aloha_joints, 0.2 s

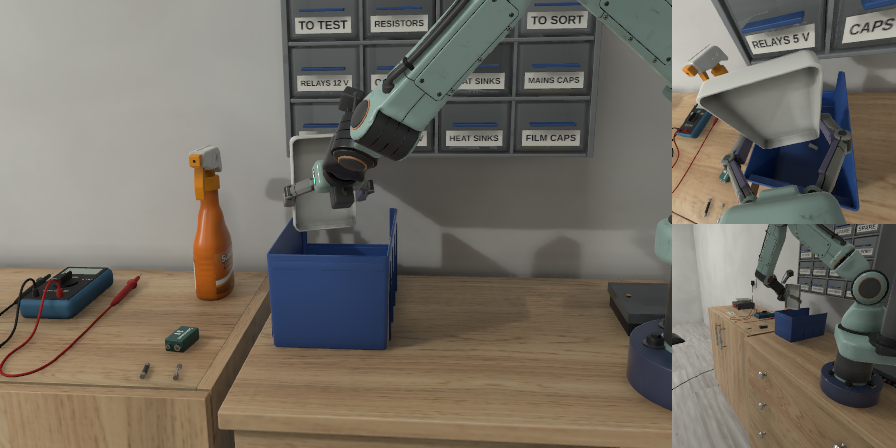R joints 14 48 -25 105 44 17 66, 229 -392 183, -37 -79 -49, -91 42 0, 79. Camera 783 348 403, -59 -76 -27, -79 62 -2
[0.238, 0.838, -0.440, 1.831, 0.774, 0.292, 1.159, 0.86]

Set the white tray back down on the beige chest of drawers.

[0.296, 0.672, -0.413, 1.905, 0.601, 0.280, 1.037, 0.81]
